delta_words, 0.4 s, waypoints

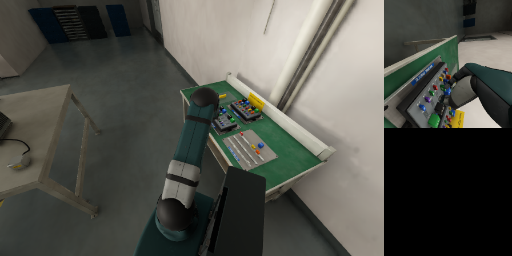R 189 707 789, 61 75 26, -40 1 92, 9, tips 15 30 124, 16 64 126, 6 43 74. Base. Head -68 46. Camera 1618, 0 72 69, 100 0 0

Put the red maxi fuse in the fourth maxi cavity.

R right 0 tipaway 0 open 1t500500500i500500500m500500500 B525499468 E501500
